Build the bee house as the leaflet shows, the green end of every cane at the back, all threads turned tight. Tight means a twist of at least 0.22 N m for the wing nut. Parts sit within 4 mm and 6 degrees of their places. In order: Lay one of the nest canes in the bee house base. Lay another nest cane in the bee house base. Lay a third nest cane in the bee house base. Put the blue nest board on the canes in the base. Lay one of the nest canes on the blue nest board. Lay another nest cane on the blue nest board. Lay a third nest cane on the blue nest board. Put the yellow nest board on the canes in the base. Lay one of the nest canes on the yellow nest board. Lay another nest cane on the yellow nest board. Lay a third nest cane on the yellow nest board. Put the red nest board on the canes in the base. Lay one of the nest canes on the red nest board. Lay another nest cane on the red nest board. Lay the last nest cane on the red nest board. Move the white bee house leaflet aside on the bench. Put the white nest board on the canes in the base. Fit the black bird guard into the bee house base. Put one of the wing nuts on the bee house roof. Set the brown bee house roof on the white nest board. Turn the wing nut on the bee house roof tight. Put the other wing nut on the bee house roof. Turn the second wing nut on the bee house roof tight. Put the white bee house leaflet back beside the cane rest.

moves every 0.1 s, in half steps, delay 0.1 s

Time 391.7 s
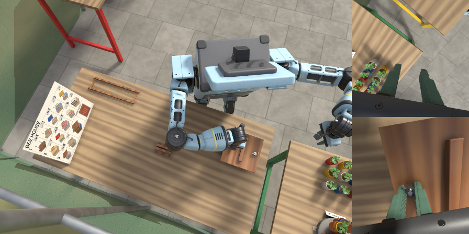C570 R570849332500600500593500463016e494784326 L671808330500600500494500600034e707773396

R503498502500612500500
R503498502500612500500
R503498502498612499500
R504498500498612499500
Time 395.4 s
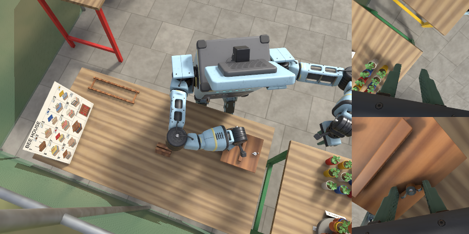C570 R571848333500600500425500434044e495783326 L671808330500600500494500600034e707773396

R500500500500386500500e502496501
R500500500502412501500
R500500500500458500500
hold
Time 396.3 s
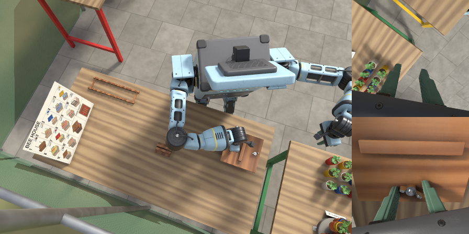C570 R571848333500600500489500401035e494783326 L671808330500600500494500600034e707773396

hold
hold
hold
R500500500500520500500
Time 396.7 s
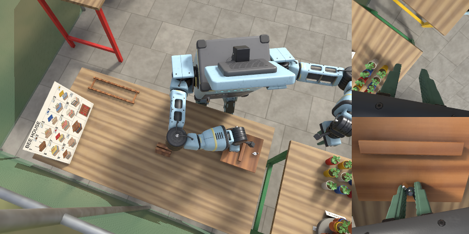C570 R571848333500600500489500401016e494783326 L671808330500600500494500600034e707773396

R500500500500554500500
R499500502500578500500
R499500502500586500500
R499500502500586500500e498494499
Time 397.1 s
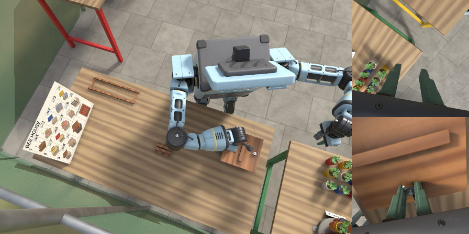C570 R571848333500600500456500410016e494783326 L671808330500600500494500600034e707773396

R499500502500586500500
R499500502500566500500
R499500502500532500500
hold
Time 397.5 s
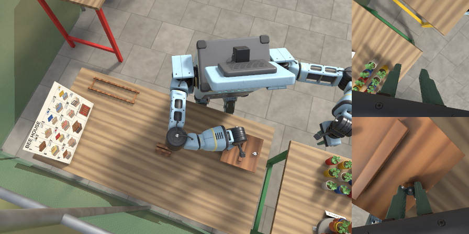C570 R571848333500600500414500450017e494782326 L671808330500600500494500600034e707773396

hold
R500500500500504500517
hold
hold
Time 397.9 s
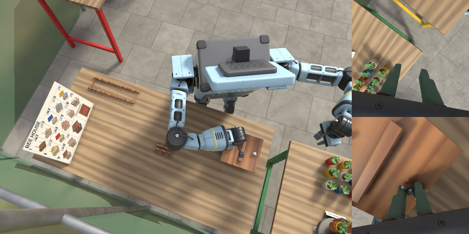C570 R571848333500600500412500453017e494782326 L671808330500600500494500600034e707773396

hold
R500498500
R500486500
R498468499
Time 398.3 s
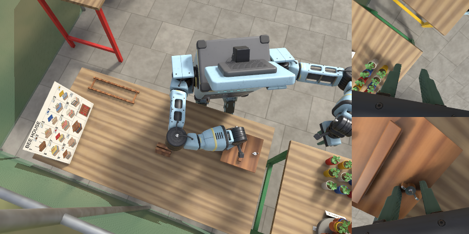C570 R571848333500600500411500454034e494782326 L671808330500600500494500600034e707773396

R489448496501500498500
R472436489500502496500
R444442477500504493500
R420456466501508491500
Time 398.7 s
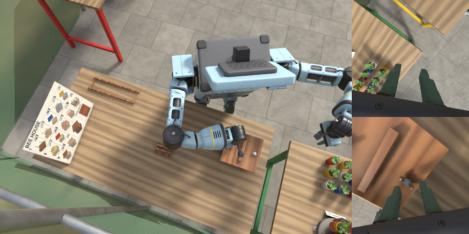C570 R568838331502600500411502455034e490777327 L672808330499600500494500600034e707773396

R409466462500508488500
R407468461500508488500e392494544
R407470461500508488500
R409470462497508489500
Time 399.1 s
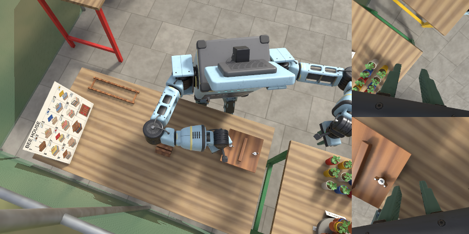C570 R549829323510599499409509460034e467776334 L671808330499600500494500600034e707773396

R409472462498508487500
R407470461500508488500
R407470461500508488500
R410470460498508487500
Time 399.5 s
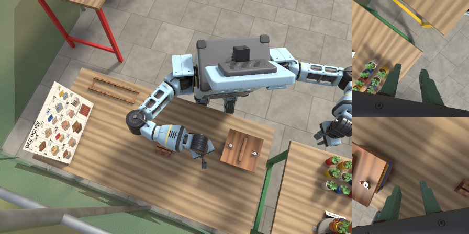C570 R526821313521598497408518466034e444778350 L671808330499600500494500600034e707773396

R415472463497508489500
R425474466499506490500e463498544
R445480475500504493500 Le500496500
R465486485498502496500
